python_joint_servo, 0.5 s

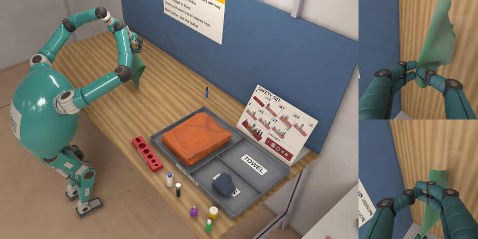R joints 127 53 -62 84 -95 94 60, 601 -82 387, 53 11 -84, -85 3 -53, 0, tips 0 -1 141, 12 3 143, -12 3 144. L joints 127 55 -62 85 -95 94 -121, 602 102 390, 54 -9 -84, -84 -3 -54, 0, tips 0 7 142, 12 -10 146, -12 -11 146. Torso joints 428. Base. Camera -298 -1716 1488, 44 59 -68, 80 -60 -1
right.servo_j([2.209, 0.921, -1.075, 1.463, -1.666, 1.636, 1.045])
right.gripper.move(0.000)
right.move_thumb(0.000, -0.001, 0.141)
right.move_index(0.012, 0.003, 0.143)
right.move_middle(-0.012, 0.003, 0.144)
left.servo_j([2.208, 0.966, -1.083, 1.479, -1.662, 1.640, -2.119])
left.gripper.move(0.000)
left.move_thumb(0.000, 0.007, 0.142)
left.move_index(0.012, -0.010, 0.146)
left.move_middle(-0.012, -0.011, 0.146)
torso.move(0.428)
base.move(0.000, 0.000, 0.000)

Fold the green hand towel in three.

right.servo_j([2.226, 0.909, -1.075, 1.413, -1.689, 1.620, 1.010])
right.move_thumb(0.000, 0.003, 0.141)
right.move_index(0.012, -0.002, 0.143)
right.move_middle(-0.012, -0.001, 0.143)
left.servo_j([2.227, 0.951, -1.083, 1.427, -1.685, 1.626, -2.153])
left.move_thumb(0.000, -0.008, 0.135)
left.move_index(0.012, 0.005, 0.139)
left.move_middle(-0.012, 0.005, 0.139)
